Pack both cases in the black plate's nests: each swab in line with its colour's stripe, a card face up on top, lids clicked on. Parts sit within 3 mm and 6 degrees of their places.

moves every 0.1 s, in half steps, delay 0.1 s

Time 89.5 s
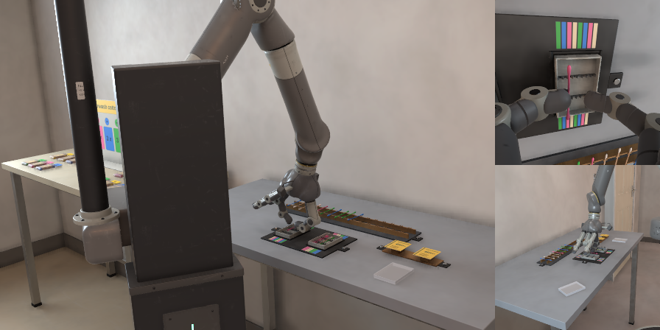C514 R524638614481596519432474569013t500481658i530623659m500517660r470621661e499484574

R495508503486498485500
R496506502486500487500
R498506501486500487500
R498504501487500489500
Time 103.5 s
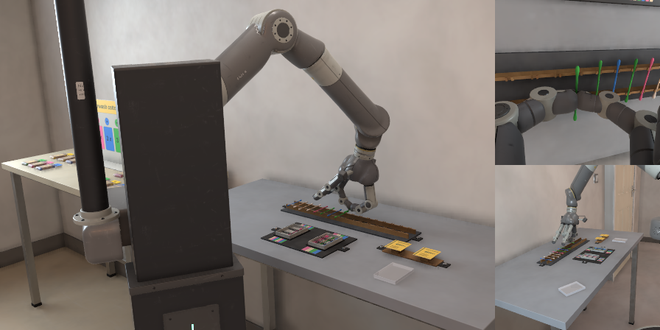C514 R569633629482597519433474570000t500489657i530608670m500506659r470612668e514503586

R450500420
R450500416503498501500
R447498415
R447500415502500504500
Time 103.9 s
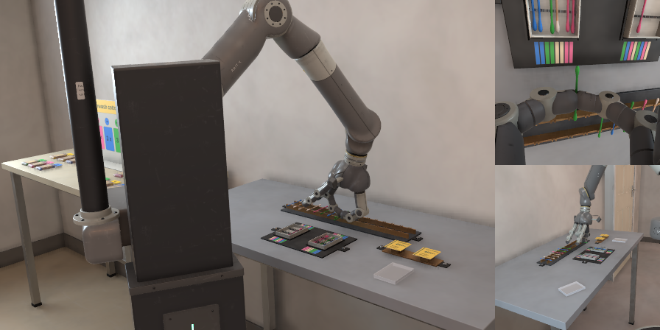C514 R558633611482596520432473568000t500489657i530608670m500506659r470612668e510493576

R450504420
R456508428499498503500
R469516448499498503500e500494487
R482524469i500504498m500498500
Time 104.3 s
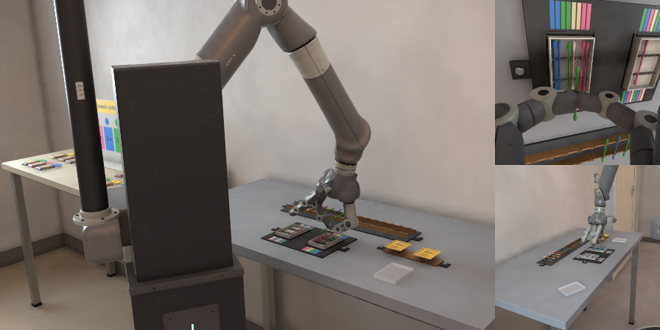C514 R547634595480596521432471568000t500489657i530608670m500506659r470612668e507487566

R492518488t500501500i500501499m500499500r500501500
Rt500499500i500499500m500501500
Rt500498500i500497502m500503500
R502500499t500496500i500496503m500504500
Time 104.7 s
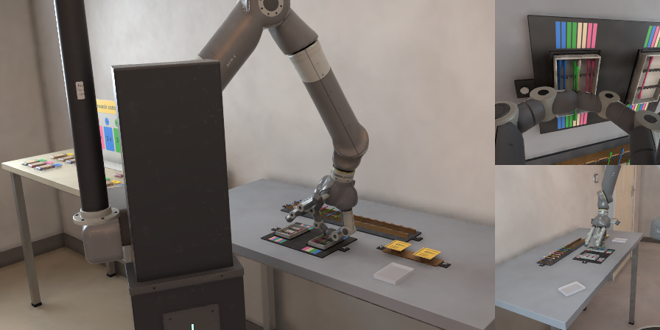C514 R546637592479596521433471568000t500489657i530608670m500506659r470612667e509488566

R502500499t500492501i500502499m500509500r500504498
Ri500511492m500508500r500508494
Ri500510493r500509493
Ri500509493m500503501
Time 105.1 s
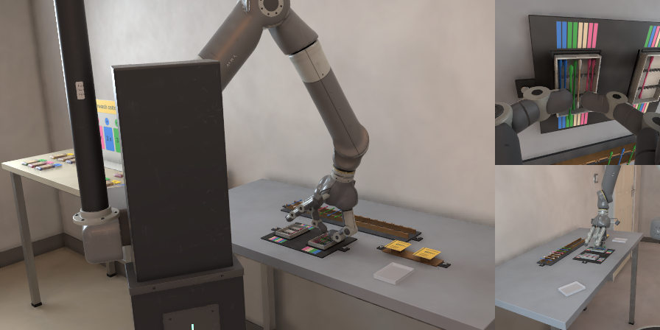C514 R546637592479596521433471568009t500482658i530613667m500515659r470618663e509488566

Ri500508493r500505495
Ri500505496
Ri500505496m500501500r500504496
Ri500505496r500503497
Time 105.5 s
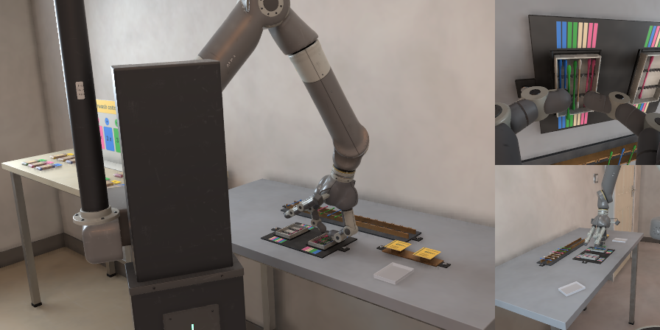C514 R546637592479596521433471568012t500481658i530620661m500517660r470620662e509488566

Ri500504496r500503497
hold
Rr500503497
R496502502495502494500r500507494
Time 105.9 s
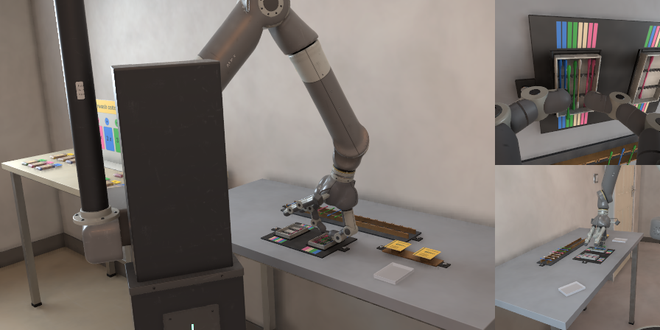C514 R546637592479596521433471568013t500481658i530624657m500517660r470618663e509488566

R494506505489502488500
R493506508486500485500r500508493
R496506505484500486500r500503497
R498504501486500485500
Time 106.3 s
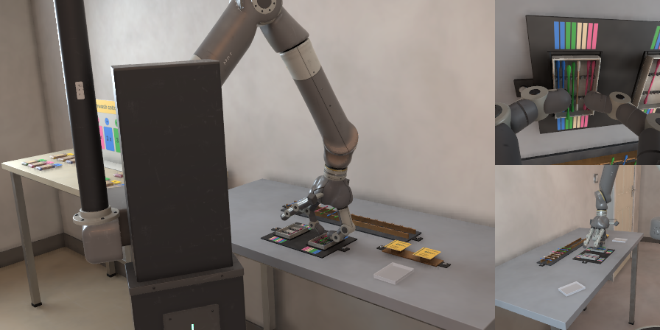C514 R545639593488598512431483570013t500481658i530625657m500517660r470625657e505486571

R498504501486500487500
R498504501487500489500
R498504501491500491500
R500502500495500494500
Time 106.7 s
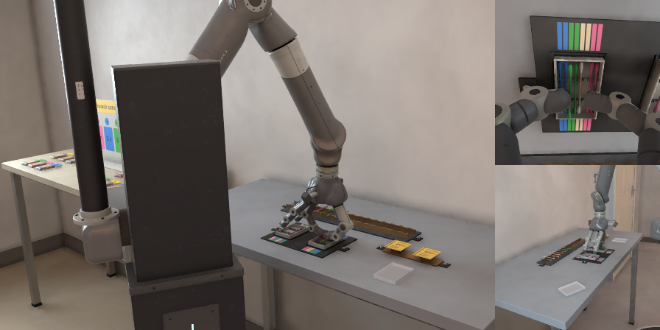C514 R545640593497600503430496571013t500481658i530625657m500517660r470625657e499485578

hold
hold
hold
R503480510501500502500
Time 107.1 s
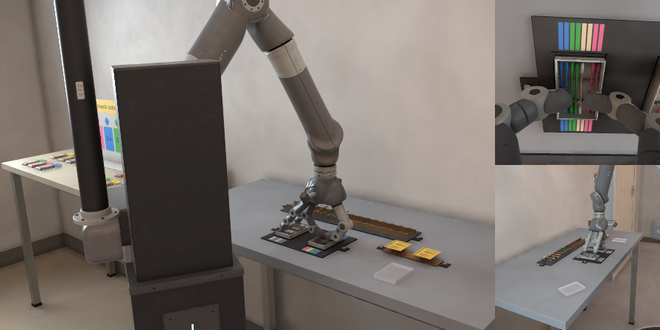C514 R545640593499600501430498571013t500481658i530625657m500517660r470625657e497485580

R509464522502500504500t500503500m500497500
R519468546505500506500t500502499i500498502m500497499r500498502
R529484570508498507500t500503500i500500501m500497500r500500501
R536494587509498509500t500501499i500499501m500498499r500499501
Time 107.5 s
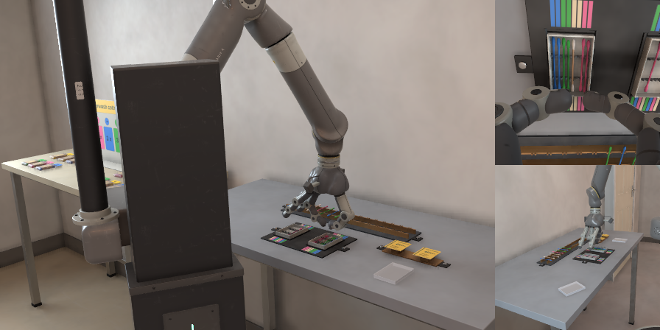C514 R548634600496600504430494571010t500482658i530624657m500515660r470624657e496484580

R536498592510500511500t500501500i500500499m500499500r500500499
R538498591510500511500i500499500m500498499r500499500
R540500590512500510500t500499501i500503497m500501501r500502498
R539502588512500510500t500501499i500503497m500498499r500503497
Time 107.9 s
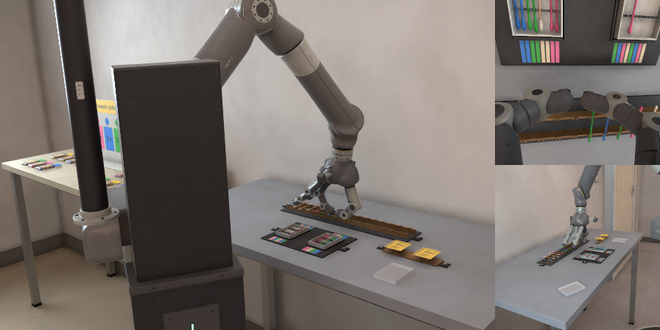C514 R556633621488599511430484570007t500483658i530620661m500513659r470620661e502491585

R535502581511500508500t500501500i500505496m500501501r500505496
R525510561510498506500e526540520
R516516539506500504500m500501501
R507512519i500504496r500504496
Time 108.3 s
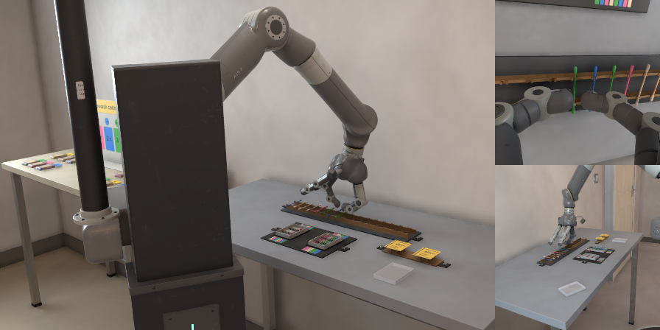C514 R563635637482597517431475568007t500484657i530622660m500514660r470622660e509501590

R502504504
R501500497502500499500
Ri500504496r500504496
R500502500
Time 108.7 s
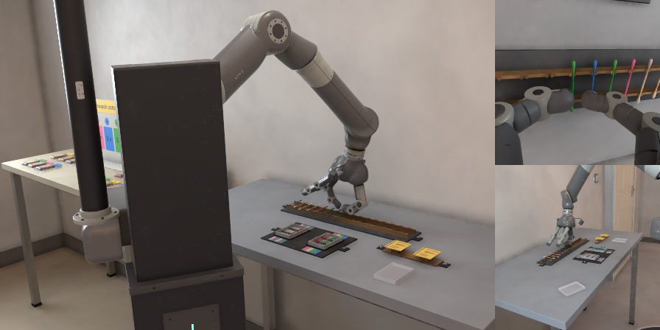C514 R564636638482597518432474568007t500484657i530622660m500514660r470622660e511504591

R498510501
R498518501
R500522500
R500520500
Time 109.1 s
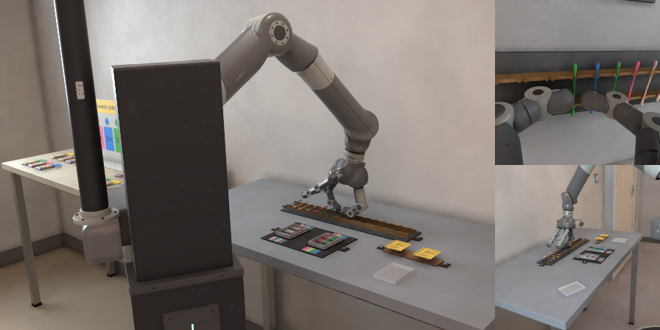C514 R563639638482597518432474568007t500484657i530622660m500514660r470622660e511505591

R500512500
hold
hold
Rt500504500i500503497m500496500r500503497
Rm500495500
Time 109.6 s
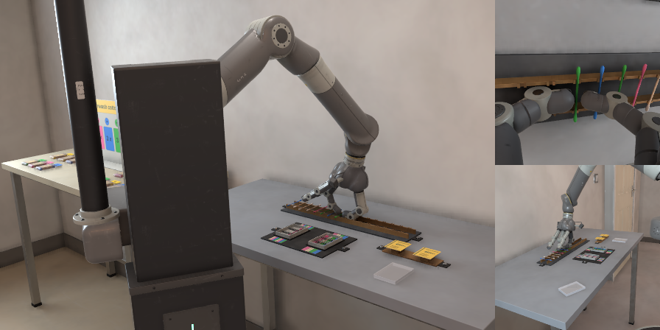C514 R563641638482597518432474568007t500484657i530622660m500514660r470622660e512506592

Rt500504500m500495500
Rt500504500m500495500
Rt500504500
Rt500500499i500503497m500498499r500503497
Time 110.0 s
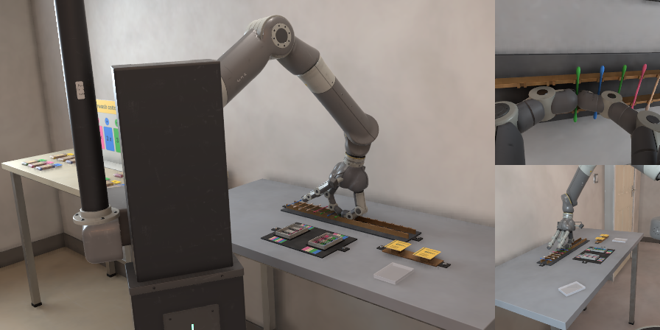C514 R564641638482597518432474568000t500488658i530621660m500509660r470621660e512506592

Rt500501498i500500499m500496496r500500499
Ri500497502r500497502
Rt500503499i500496503m500495498r500496503
R500496500i500498502m500497500r500498502
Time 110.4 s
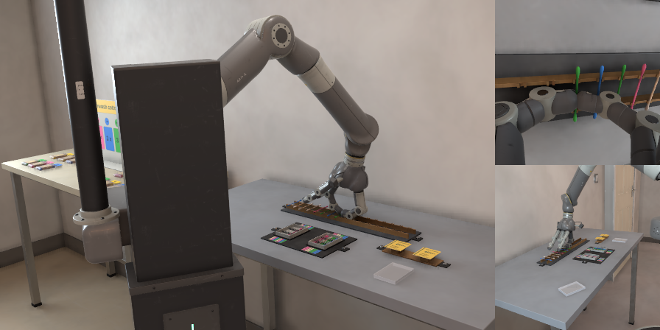C514 R563641638482597518432474568000t500489657i530615665m500507658r470615665e512506592

R500482500
R496466497i500501499r500501499
R475464482m500497499
R452474464501500502500i500499501r500499501
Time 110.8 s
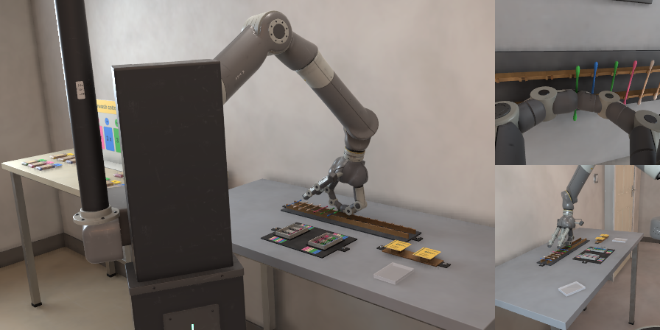C514 R563636637482597518432474568000t500490657i530613667m500506659r470613666e511504591

R432486452i500497502r500497502
R421494442501500502500
R416498437501500502500t500503499i500499501r500499501
R416500437502500504500i500498501r500498501
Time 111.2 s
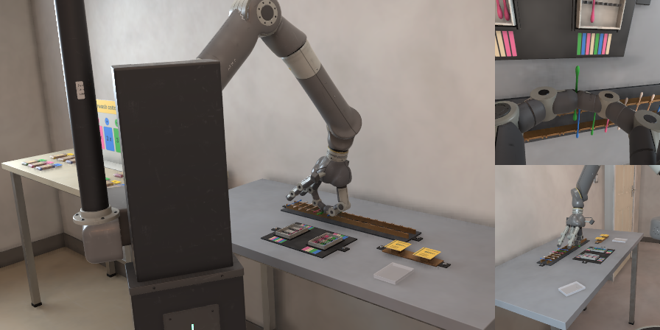C514 R547633626481596520432473568000t500489657i530610668m500506659r470610668e504492584

R418504441i500499500r500499500
R426508444
R445516459501500502500i500498501m500496498r500498501
R468524476t500502499i500497502m500497499r500497502e505502497
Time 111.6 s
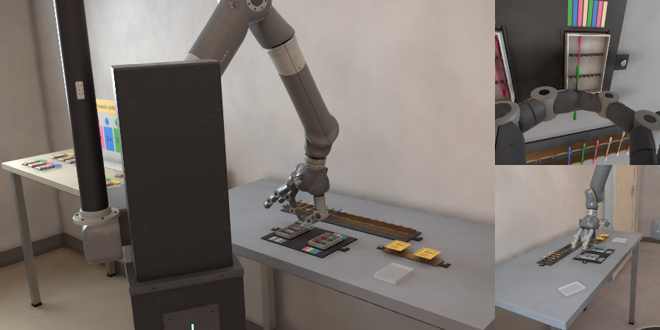C514 R530634613481596521432472568000t500490658i530609669m500506660r470609669e499484576

R486518489499500503500t500501500i500499501m500499500r500499501
R495506498t500499500i500501499m500501500r500501499
Rt500498500m500503500
Rt500496500m500504500
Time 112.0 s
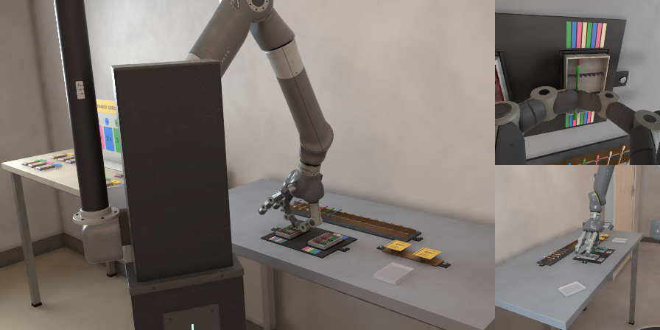C514 R527637611480596521433471568000t500490658i530608670m500507660r470608670e499484575

Rt500492500i500505497m500508500r500505497
Ri500510493m500508500r500510493
Ri500512491r500512491
Rt500497500i500510492r500510492
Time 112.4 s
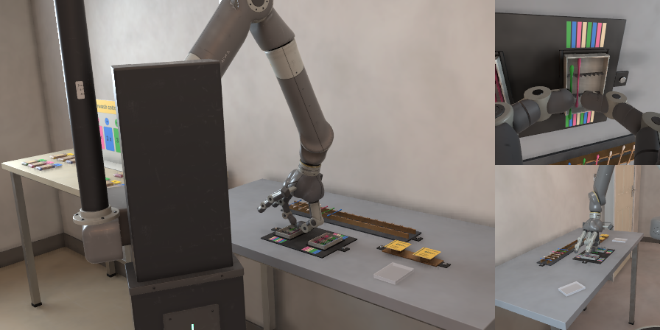C514 R527637611480596521433471568009t500483658i530615665m500515660r470615665e499484575

Ri500507494m500502500r500507494
hold
Ri500503498r500503498
hold
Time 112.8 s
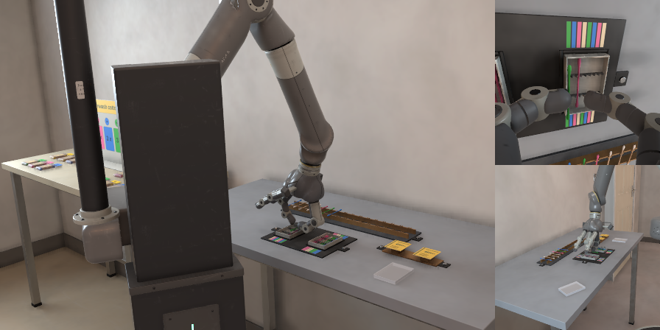C514 R527637611480596521433471568013t500481658i530623658m500517660r470623658e499484575

hold
R496504502495500494500
R493506504489498488500
R494506505486500485500
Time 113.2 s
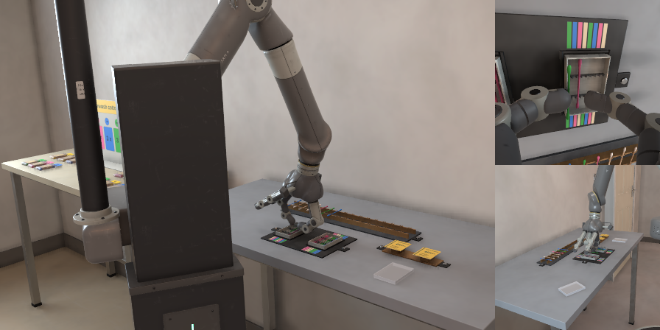C514 R526638612482597518432475569013t500481658i530625657m500517660r470625657e498484576

R497506504484500486500
R498506501486500485500
R498506501486500487500
R498504501487500489500
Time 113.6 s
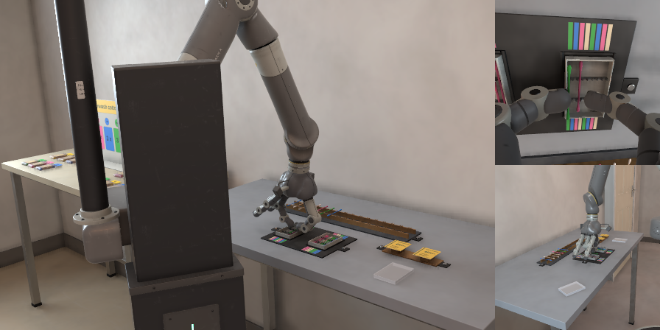C514 R526639612493599507430490571013t500481658i530625657m500518660r470625657e490483584

R499504503490500489500
hold
hold
hold
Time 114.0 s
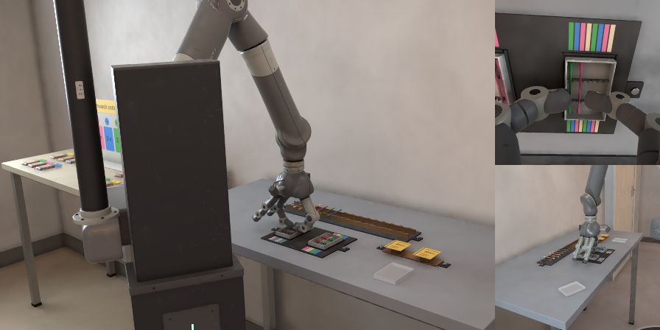C514 R526640612499600502430498571013t500481658i530625657m500518660r470625657e485484590

R506482504
R513464511501500502500t500503500m500497500
R533466530505500504500t500502499i500499501m500497498r500499501
R553482547507500510500t500503500i500500499m500497500r500500499
